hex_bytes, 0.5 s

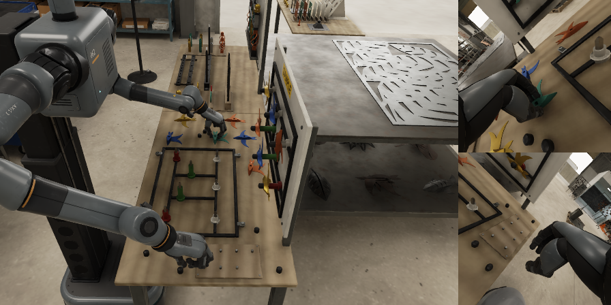R -68 781 524, 2 100 0, 98 -2 18, 26, tips 16 25 124, 25 68 125, 6 68 124, -13 40 66. L -29 893 1271, 3 100 0, -100 3 0, 18, tips 17 -29 124, 25 -63 125, 6 -64 124, -13 -40 67. Base. Camera 913, 2 62 79, 100 -4 0

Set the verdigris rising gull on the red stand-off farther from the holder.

800800800800800800B8F800800800800800800800800800800800800800800800800800800FDE80A7817DD7FE8097F580083E7F87FF7FF7B8800800800
